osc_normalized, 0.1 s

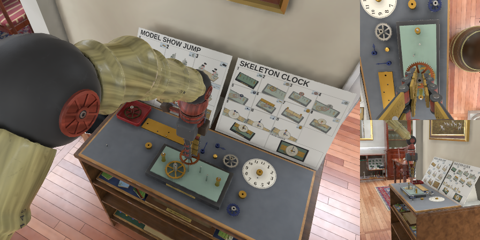R 642 -53 173, 1 0 -100, -100 2 -1, 11. Base. Camera 200 -225 895, 58 27 -77, 44 -90 1

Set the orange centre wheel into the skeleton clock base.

[0.000, 0.002, -0.013, 0.000, 0.000, 0.000, 0.89, 0.000, 0.000, 0.000]
